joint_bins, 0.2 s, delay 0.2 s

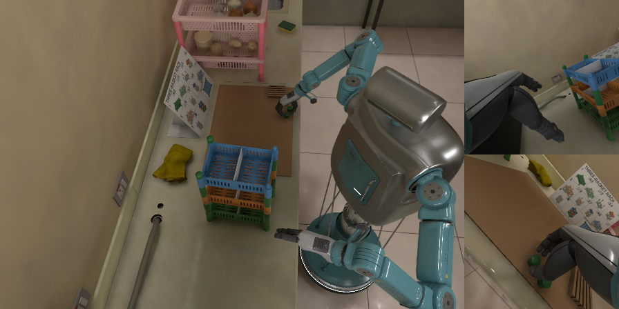R joints 91 139 -131 123 50 -18 22, 141 -532 37, 0 0 -100, 95 -30 0, 35, tips 15 22 124, 21 71 126, 4 71 125. L joints 57 55 -22 113 87 -66 17, 483 201 395, 18 -50 -84, -79 44 -43, 96, tips 16 13 123, 21 -104 125, 4 -107 125. Torso joints 414. Base. Camera 749 546 1418, -16 -56 -81, -93 35 -6

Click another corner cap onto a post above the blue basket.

129 128 127 128 127 128 128 54 128 129 128 128 125 128 128 125 128 128 128 128 128 128 128 128 255 128 128 128 128 128 128 128 128 128 128 128 128 128
